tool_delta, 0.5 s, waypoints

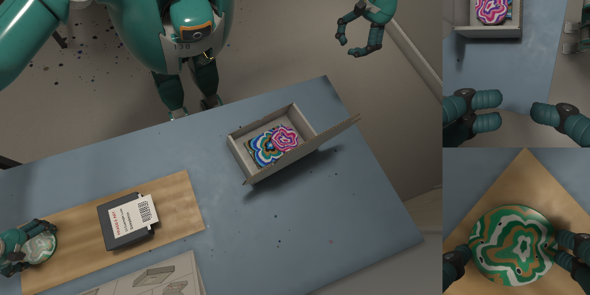R -466 718 -28, -1 100 2, 40 -1 91, 81, tips 0 -53 145, 12 46 146, -12 45 146. L 368 508 479, -15 96 -23, -46 14 88, 24, tips 0 21 130, 12 -20 131, -12 -20 130. Base. Camera 742, 4 94 34, 100 -4 0

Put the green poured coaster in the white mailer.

R501500443500500500486t500515500i500487499m500488499 L500500500t500500500i500500500m500500501 B500500500
